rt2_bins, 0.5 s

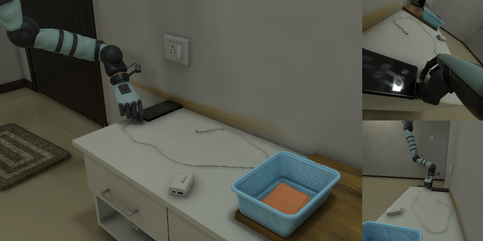R 316 -301 0, 6 -5 -100, -31 -95 3, 0, tips 15 35 108, 21 54 110, 5 45 63, -12 43 56, -28 40 51. Base. Camera -384 -1260 568, 62 65 -44, 72 -70 -2

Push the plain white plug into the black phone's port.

0 104 126 128 127 128 125 255 128 128 128 128 128 128 128 128 128 128 128 128 128 128 128 128 128 128
